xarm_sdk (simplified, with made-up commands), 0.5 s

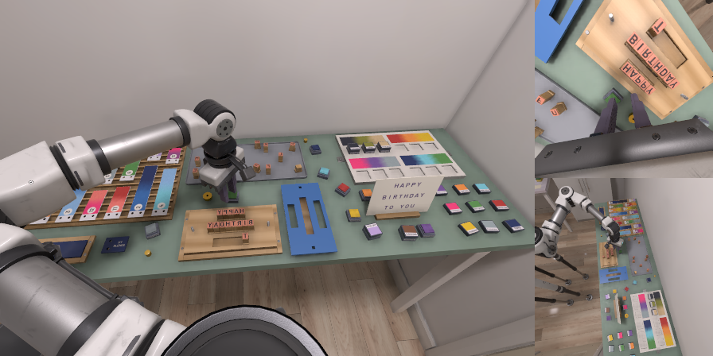R 665 -8 64, 0 -1 -100, -74 67 0, 25. Base. Head -13 48. Camera 247 -17 571, 65 -15 -74, -22 -98 0
arm.set_servo_cartesian([665.0, -7.9, 64.3, -179.7, -0.4, -131.9])
arm.set_gripper_position(194)
base.move(0.0, 0.0, 0.0)
head.move(-12.7, 47.9)

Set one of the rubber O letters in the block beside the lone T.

arm.set_servo_cartesian([818.9, 18.3, 57.8, -180.0, 0.3, -177.4])
base.move(-0.3, -0.1, 0.0)
